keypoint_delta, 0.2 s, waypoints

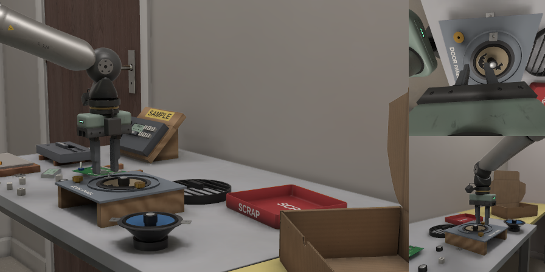R -218 308 1469, 0 100 0, 78 0 62, 34. Camera 408, 0 16 99, 100 0 0

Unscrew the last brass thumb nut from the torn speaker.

R523500490489500525511500477
